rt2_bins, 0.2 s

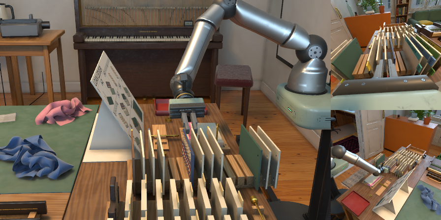R 550 386 116, -5 94 -35, 100 6 -1, 13. Base. Camera 689 1434 575, -5 -93 -35, -100 6 1

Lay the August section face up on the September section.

0 127 139 124 128 128 128 225 128 128 128
